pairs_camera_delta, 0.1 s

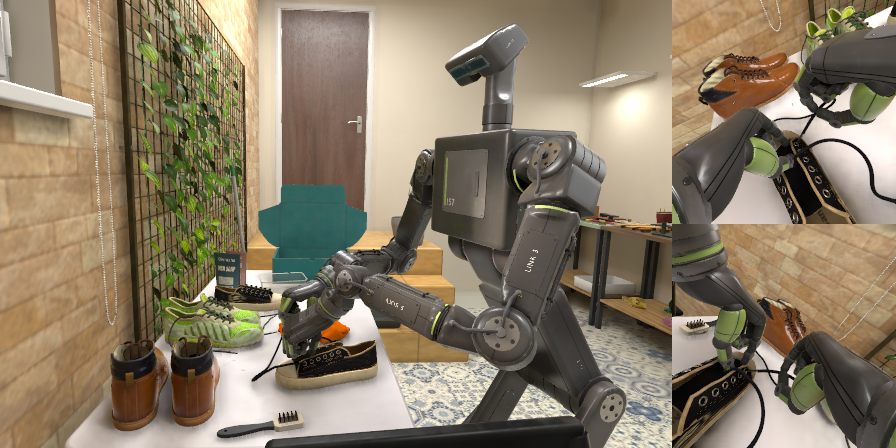R -105 253 977, -27 93 -24, -80 -35 -48, 0, tips 18 38 106, 19 52 108, 7 44 67, -10 42 59, -21 41 53. L -76 288 915, -3 91 41, 100 0 7, 5, tips 14 -33 125, 16 -61 125, 6 -44 74, -10 -40 66, -22 -39 59. Base. Camera 467, 2 -99 -13

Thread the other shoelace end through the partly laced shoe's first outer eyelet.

R: position x=+1 y=+1 z=-2 thumb thumb_x=+0 thumb_y=+3 thumb_z=-2 index index_x=+1 index_y=-3 index_z=-2 middle middle_x=+0 middle_y=+0 middle_z=+0 ring ring_x=+0 ring_y=+0 ring_z=+0 little little_x=+0 little_y=+0 little_z=+0 | L: position x=+0 y=+0 z=+0 grip=+1 thumb thumb_x=+0 thumb_y=+0 thumb_z=+0 index index_x=+0 index_y=+0 index_z=+0 middle middle_x=+0 middle_y=+0 middle_z=+0 ring ring_x=+0 ring_y=+0 ring_z=+0 little little_x=+0 little_y=+0 little_z=+0 | base forward=+0 left=+0 turn_left=+0.0
